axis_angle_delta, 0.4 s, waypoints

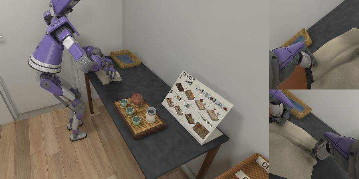R 373 -240 794, 1 0 -100, 100 0 1, 0, tips 11 50 118, 20 39 121, 3 57 124, -13 47 121. L 419 -59 776, 0 0 -100, -100 0 0, 0, tips 12 -57 117, 19 -49 124, 3 -51 126, -12 -47 122. Base. Camera -65 -1518 1636, 38 72 -59, 89 -45 3

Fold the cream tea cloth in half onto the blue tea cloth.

right position: 0.2 -0.1 0.1; thumb: 0.8 2.1 -1.3; index: -0.2 -1.5 -1.0; middle: 0.1 -0.8 -0.4; ring: 0.0 0.0 0.1
left position: 0.3 -0.1 -0.1; thumb: 0.6 -2.5 -1.6; index: 0.2 1.8 -1.0; middle: 0.2 1.4 -0.7; ring: 0.0 0.0 0.0
base: 0.0 0.0 0.0
